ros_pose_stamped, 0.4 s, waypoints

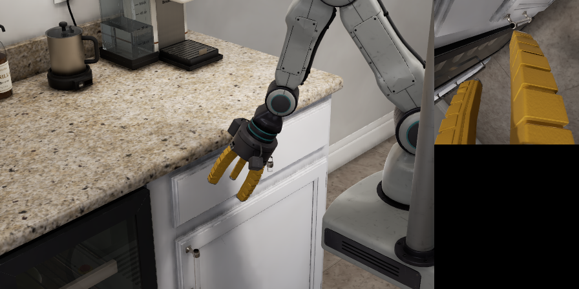R 379 229 103, 38 27 -88, -41 -81 -42, 61. Camera -590 1193 916, 64 -61 -46, -70 -71 -3
pose: {position: {x: 0.3794, y: 0.2293, z: 0.1032}, orientation: {x: -0.938, y: 0.251, z: -0.153, w: 0.185}}
gripper: {position: 0.0606}

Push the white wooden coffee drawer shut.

finished: true
